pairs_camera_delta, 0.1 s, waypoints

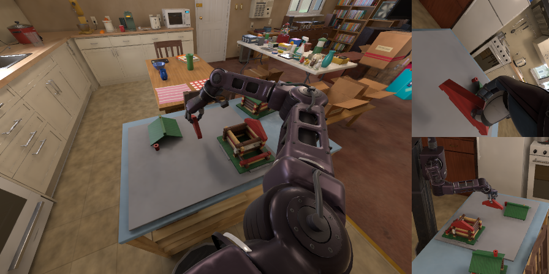R -48 -75 600, -7 54 84, -94 23 -23, 13, tips 13 27 104, 20 53 105, 5 52 106, -8 35 48, -18 34 43. Base. Head -42 45. Camera 1360, 0 -70 -71

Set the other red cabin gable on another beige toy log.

position x=+58 y=+8 z=-7 rotation rx=-0.6 ry=-0.4 rz=-1.0 grip=-13 thumb thumb_x=+1 thumb_y=+12 thumb_z=-4 index index_x=-1 index_y=-7 index_z=-2 middle middle_x=+0 middle_y=-7 middle_z=-2 ring ring_x=+0 ring_y=+0 ring_z=+0 little little_x=+0 little_y=+0 little_z=+0 | base forward=+1 left=+1 turn_left=+0.0 | head pan=-0.1 tilt=+0.0
